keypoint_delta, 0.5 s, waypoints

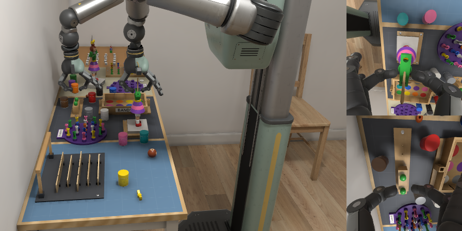R -385 634 1476, 5 100 1, 97 -5 24, 23, tips 0 -21 129, 23 103 129, 0 20 131, -23 102 129. L -108 560 1318, 6 100 2, -99 6 -13, 24, tips 0 22 129, 23 -86 141, 0 -20 130, -23 -86 140. Base. Camera 723, 2 44 90, 100 -5 0

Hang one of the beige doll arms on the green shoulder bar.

R500500500496500499504500501t500500499i500500500m500500500r500500500 L501433495496501499505501500t500500500i500483488r500484489 B500500500
